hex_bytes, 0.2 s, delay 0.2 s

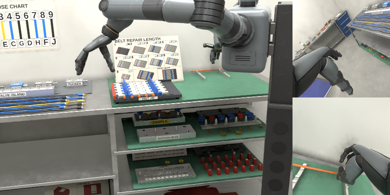R 427 519 2314, -9 97 21, 17 -20 97, 4, tips 18 31 108, 25 61 109, 6 44 75, -13 40 67. L -195 295 1262, 0 100 0, 100 0 4, 96, tips 17 13 122, 29 -106 123, 6 -107 125, -18 -107 121. Base. Camera 598, -1 31 95, 100 3 0

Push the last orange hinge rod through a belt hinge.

7FE7FC8117FA8087FDF44800800800800800800800800800800800800800800800800800800000800800800800800800800800800800800800800800800
